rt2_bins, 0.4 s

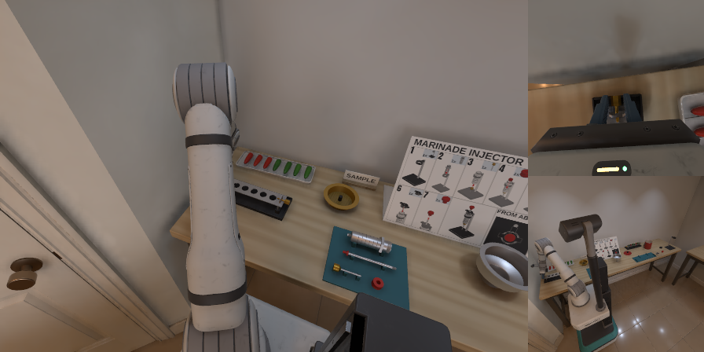R 394 -483 55, 34 -1 -94, -4 -100 0, 27. Base. Head -67 43. Camera -44 73 693, 28 -67 -68, -92 -39 0

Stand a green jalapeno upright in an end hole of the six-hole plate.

0 127 127 139 128 128 127 193 128 128 128 128 128
